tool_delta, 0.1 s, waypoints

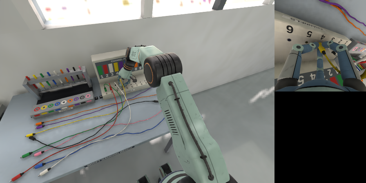R -116 567 596, -36 93 -10, -90 -37 -25, 10, tips 0 -12 144, 12 7 145, -11 6 144. Base. Camera 631, 0 73 69, 100 0 0

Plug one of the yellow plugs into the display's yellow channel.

R500500500501501500505t500498500i502501500m498501500 B500500500
